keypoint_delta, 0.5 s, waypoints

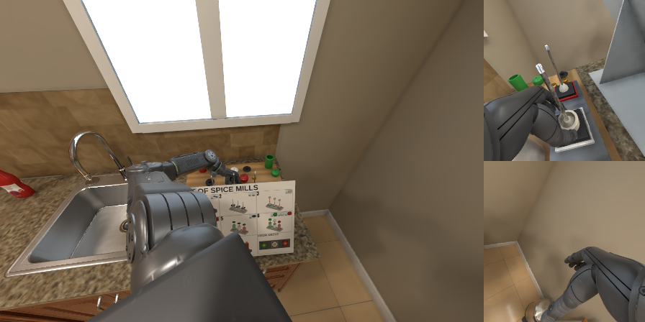R 426 146 -54, 0 100 0, 85 0 53, 81, tips 13 -10 103, 18 89 104, 3 90 105, -11 90 102, -24 88 86. L -37 636 510, 14 93 -35, -94 2 -34, 19, tips 12 -18 105, 13 -60 105, 6 -38 53, -8 -36 47, -18 -35 43. Base. Head 58 42. Camera 1618, 0 67 75, 100 0 0

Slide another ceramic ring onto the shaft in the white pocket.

L500500500494500498506500502t499505500i500497500m500500500r500500500l500500500
